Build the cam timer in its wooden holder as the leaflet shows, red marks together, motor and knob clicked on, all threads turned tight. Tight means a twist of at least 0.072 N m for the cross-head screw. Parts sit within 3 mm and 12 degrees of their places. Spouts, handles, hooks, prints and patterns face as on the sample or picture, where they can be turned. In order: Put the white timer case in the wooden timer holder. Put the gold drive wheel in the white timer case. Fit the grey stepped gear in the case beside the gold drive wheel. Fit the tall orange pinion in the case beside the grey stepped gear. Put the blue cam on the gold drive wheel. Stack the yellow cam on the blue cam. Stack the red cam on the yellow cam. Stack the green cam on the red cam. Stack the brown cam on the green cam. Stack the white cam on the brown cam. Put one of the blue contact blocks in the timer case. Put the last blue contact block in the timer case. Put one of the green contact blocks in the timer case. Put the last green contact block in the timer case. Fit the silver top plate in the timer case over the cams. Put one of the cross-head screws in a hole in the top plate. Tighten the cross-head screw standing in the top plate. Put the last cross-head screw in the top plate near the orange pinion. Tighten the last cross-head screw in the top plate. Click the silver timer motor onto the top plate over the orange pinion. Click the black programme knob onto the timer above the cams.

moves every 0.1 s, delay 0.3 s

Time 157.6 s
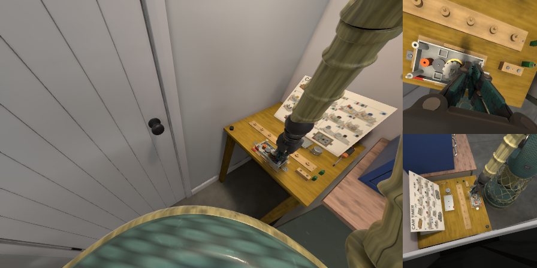C545 R600638348520598508552497415015e559472305

R500500500
R500498500
R501494499
R504487498
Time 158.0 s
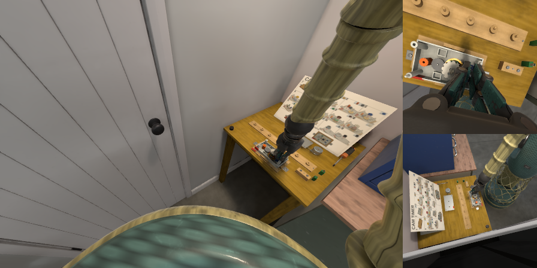C545 R600639348520598508552497415010e559472305

R508480497499500501500
R519482494499499502500
R535491490498497504500e548493481
R546499487497497505500e563498483
